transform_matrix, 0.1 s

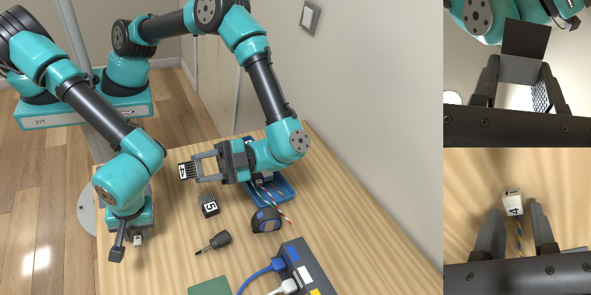R 707 164 28, 0 0 -100, -7 -100 0, 32. L 683 324 191, 15 -98 11, 77 4 -64, 39. Camera 1074 248 652, -68 21 -70, 25 97 5
right matrix: 0.997 -0.072 0.002 0.707 -0.072 -0.997 -0.001 0.164 0.002 0.001 -1.000 0.028; gripper: 0.032
left matrix: -0.625 0.767 0.146 0.683 -0.178 0.042 -0.983 0.324 -0.760 -0.640 0.110 0.191; gripper: 0.039

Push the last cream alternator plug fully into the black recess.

right matrix: 0.998 -0.066 0.002 0.705 -0.066 -0.998 0.000 0.164 0.002 0.000 -1.000 0.016
left matrix: -0.624 0.767 0.146 0.683 -0.179 0.042 -0.983 0.324 -0.760 -0.640 0.111 0.191; gripper: 0.029
